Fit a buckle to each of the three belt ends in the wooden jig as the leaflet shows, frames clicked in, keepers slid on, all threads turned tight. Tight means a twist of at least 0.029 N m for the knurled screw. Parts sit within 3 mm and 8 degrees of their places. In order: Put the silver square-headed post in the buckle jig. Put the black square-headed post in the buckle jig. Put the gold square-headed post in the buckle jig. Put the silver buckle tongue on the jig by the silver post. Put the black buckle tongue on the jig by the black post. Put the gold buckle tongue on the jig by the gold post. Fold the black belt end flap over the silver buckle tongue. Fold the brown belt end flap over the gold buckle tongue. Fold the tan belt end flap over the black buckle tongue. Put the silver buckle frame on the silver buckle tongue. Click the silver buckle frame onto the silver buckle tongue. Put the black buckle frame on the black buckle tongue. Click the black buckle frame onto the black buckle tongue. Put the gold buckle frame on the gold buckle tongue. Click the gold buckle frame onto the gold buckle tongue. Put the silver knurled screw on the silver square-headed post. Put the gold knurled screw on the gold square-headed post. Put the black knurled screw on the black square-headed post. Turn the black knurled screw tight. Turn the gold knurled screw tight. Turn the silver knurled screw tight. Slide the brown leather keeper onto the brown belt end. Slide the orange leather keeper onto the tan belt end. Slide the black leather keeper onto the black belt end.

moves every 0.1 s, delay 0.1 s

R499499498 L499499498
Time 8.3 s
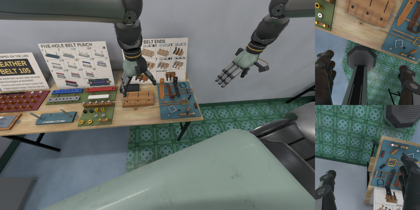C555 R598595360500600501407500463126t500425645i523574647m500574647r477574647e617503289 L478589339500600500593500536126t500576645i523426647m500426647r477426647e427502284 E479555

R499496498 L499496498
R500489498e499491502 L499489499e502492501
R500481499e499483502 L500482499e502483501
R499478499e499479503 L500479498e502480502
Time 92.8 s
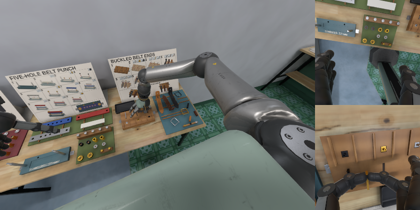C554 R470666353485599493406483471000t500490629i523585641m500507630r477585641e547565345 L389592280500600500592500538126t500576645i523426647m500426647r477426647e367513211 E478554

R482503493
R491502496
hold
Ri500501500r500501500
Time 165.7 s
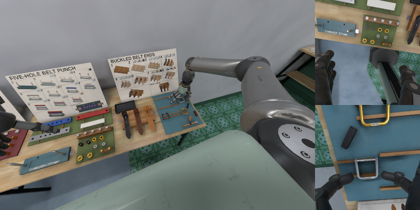C554 R549669389499600501405499470049t500466630i523601631m500532631r477602630e590564337 L389592280500600500592500538126t500576645i523426647m500426647r477426647e367513210 E478554

Rt500481515i500488509m500524515r500488509
Rt500469515i500481512m500535514r500482511
Rt500470509i500479511m500531508r500484509
Ri500486506m500519501r500491504
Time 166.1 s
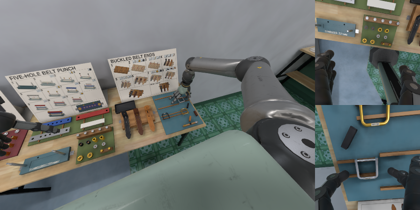C554 R549669389499600501405499470087t500449643i523588641m500555646r477588641e590564337 L389592280500600500592500538126t500576645i523426647m500426647r477426647e367513210 E478554

Rt500486498i500494501
Rt500493498
Rr500497500
R500498499t500505499i500499499m500497500r500493501
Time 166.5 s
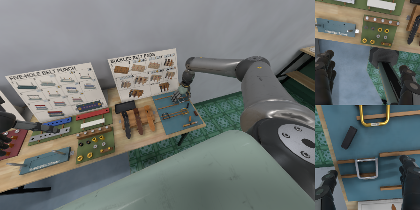C554 R549669389499600501405499470126t500427645i523572648m500573647r477577646e590564337 L389592280500600500592500538126t500576645i523426647m500426647r477426647e367513210 E478554

R500497499t500510500i500494500m500493500r500490501
R500496500t500512500i500491500m500491500r500489500
R500496500t500510500i500490500m500490500r500490500
R500496499t500508500i500489500m500490500r500490500
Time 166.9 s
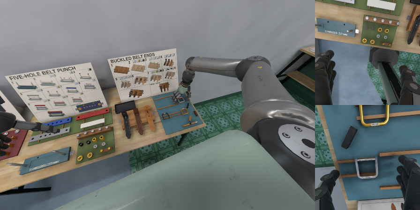C554 R549668389499600501405499470115t500434645i523567647m500567647r477567647e590564337 L389592280500600500592500538126t500576645i523426647m500426647r477426647e367513210 E478554

R500497499500501500500t500506500i500489500m500489500r500489500
R501498500500502500500t500505500i500489500m500489500r500489500
R500498500t500505500i500489500m500489500r500489500
R500498499499502500500t500506500i500489500m500489500r500489500
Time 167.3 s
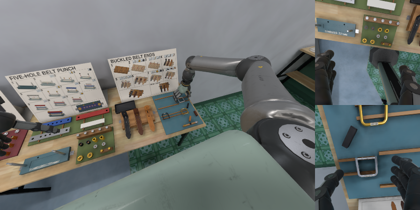C554 R549667390499600501404499472094t500442645i523555647m500554647r477555647e590564337 L389592280500600500592500538126t500576645i523426647m500426647r477426647e367513210 E478554

Rt500507500i500489500m500489500r500488500
R500499500500501500500t500508500i500489500m500489500r500488500
R500500500500501500500t500509500i500495500m500495500r500495500
R500499499500502500500t500509500i500495500m500495500r500495500
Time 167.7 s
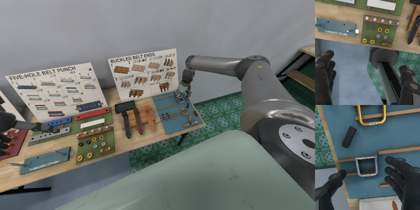C554 R548666390499600500404499474076t500448646i523542647m500542647r477541647e590564337 L389592280500600500592500538126t500576645i523426647m500426647r477426647e367513210 E478554

R500499499t500510500i500497500
R501499500500501501500t500509500
R500499500500501501500t500501500i500497500m500497500r500497500
R500499499500502500500t500500499i500499500m500499500r500499500
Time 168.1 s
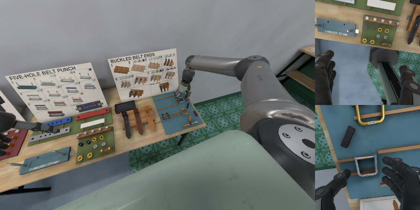C554 R548667390498600500403498475062t500458646i523537647m500537647r477537647e590564337 L389592280500600500592500538126t500576645i523426647m500426647r477426647e367513210 E478554

R500499499t500502500
R500499499500501500500t500503499i500499499m500499499r500499499
R500499500t500507499i500497499m500497499r500497499
R500499500500501500500t500502500i500500499m500500499r500501500
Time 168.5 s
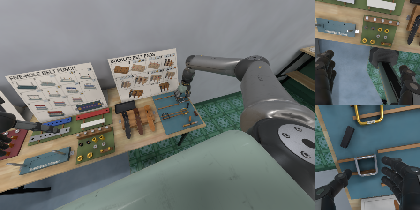C554 R548666390498600500403498478059t500460645i523536647m500536647r477536647e589564337 L389592280500600500592500538126t500576645i523426647m500426647r477426647e367513210 E478554

Rt500501500i500501500m500501500
R500499499500501500500
Rr500501500
hold
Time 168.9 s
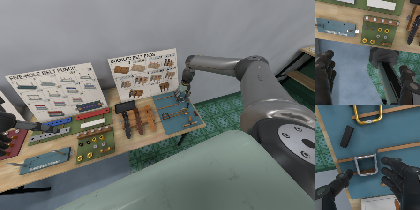C554 R548666390498600499402498479056t500462645i523536646m500536646r477536647e589564337 L389592280500600500592500538126t500576645i523426647m500426647r477426647e367513210 E478554

hold
R500505499500501500500
R500511499
R500512499
R500509500
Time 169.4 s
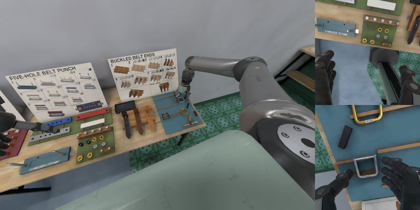C554 R548669390498600499402498480056t500462645i523536646m500536646r477536646e588565337 L389592280500600500592500538126t500576645i523426647m500426647r477426647e366513210 E478554

R500505499
hold
hold
hold
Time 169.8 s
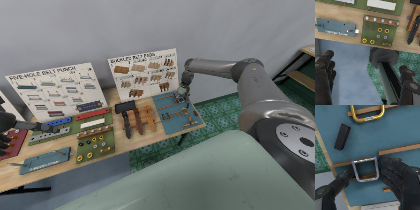C554 R548672390498600499402498480056t500462645i523536646m500536646r477536646e587567337 L389592280500600500592500538126t500576645i523426647m500426647r477426647e367513210 E478554

Rt500503500i500497500m500497500r500497500
Rt500505500i500495500m500495500r500495500
hold
Rt500505500i500495500m500495500r500495500
Rt500505500i500495500m500495500r500495500
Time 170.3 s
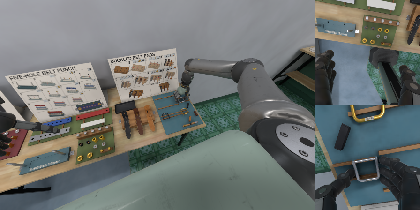C554 R548672391498600499402498480049t500466645i523532646m500532646r477532647e587567337 L389592280500600500592500538126t500576645i523426647m500426647r477426647e367513210 E478554

Rt500499500i500495500m500501500r500495500
Rt500499500i500495500m500501500r500495500
Ri500501500r500495500
Ri500501500r500495500
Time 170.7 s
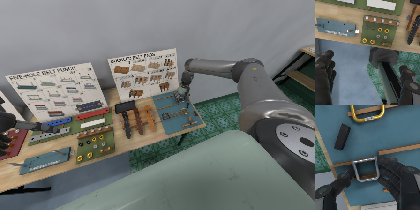C554 R548672391498600499402498480049t500465645i523528647m500532647r477527647e587567337 L389592280500600500592500538126t500576645i523426647m500426647r477426647e367513210 E478554

Ri500499500r500499500
Rt500504500i500497500m500498500r500499500
Rt500508498i500495499m500496499r500498499
Rt500510498i500495499m500495499r500497499
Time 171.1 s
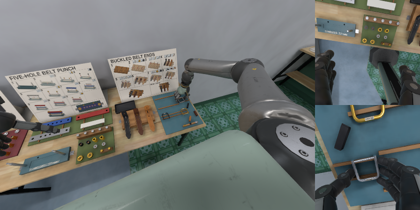C554 R548672391498600499402498480048t500466645i523528647m500532647r477525647e587567337 L389592280500600500592500538126t500576645i523426647m500426647r477426647e367513210 E478554

Ri500495499
R500498499i500494499m500495499r500497499
R500497499
R500494499
R501491499
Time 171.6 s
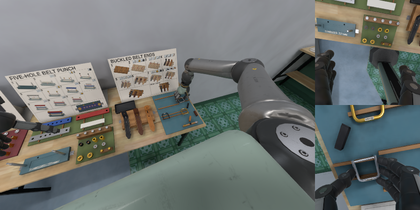C554 R548671391498600499402498480046t500467645i523527647m500531646r477524646e588567337 L389592280500600500592500538126t500576645i523426647m500426647r477426647e367513210 E478554

R501484499
R500475499
R496467498
R489460495e501477501
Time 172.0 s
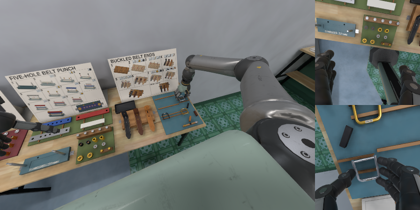C554 R548665390498600499402498480046t500467645i523527647m500531646r477524646e590564337 L389592280500600500592500538126t500576645i523426647m500426647r477426647e366513210 E478554

R477462491e493472505
R465472486e484475508
R456484483e477481511
R453493482500499500500e474489511
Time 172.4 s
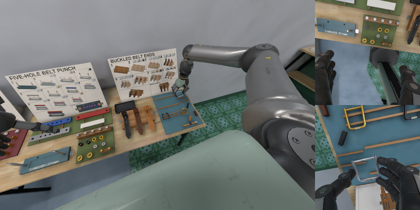C554 R538650387498600500402498480046t500467645i523527647m500531646r477524646e588553338 L389592280500600500592500538126t500576645i523426647m500426647r477426647e366513211 E478554

R453498482e470497510
R452499482
R452499481e465498509
R452499481500499501500e464494508
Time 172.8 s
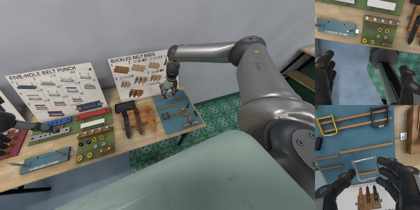C554 R518648380498600500402498479046t500467645i523527647m500531646r477524646e577550342 L389592280500600500592500538126t500576645i523426647m500426647r477426647e367513210 E478554

R453499482e461497506
R452499481500499500500
R452499481
R453499482
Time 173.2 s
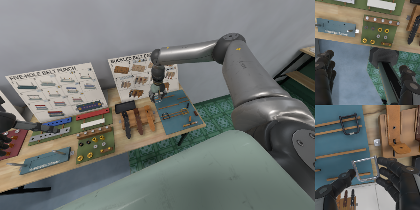C554 R497649372498600499402498478046t500467645i523527647m500531646r477524646e561549345 L389592280500600500592500538126t500576645i523426647m500426647r477426647e367513211 E478554

R453500481
R453500481500499501500e455496496
R453499482e452491493
R453498483
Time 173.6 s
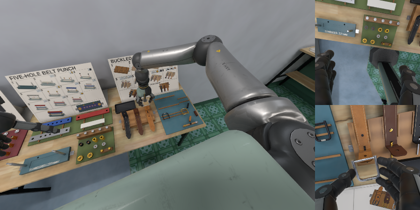C554 R475648363498600499403498477046t500467645i523527647m500531646r477524646e543549345 L389591280500600500592500538126t500576645i523426647m500426647r477426647e367513210 E478554

R454498482500499500500
R454500481
R457500484
R462501485
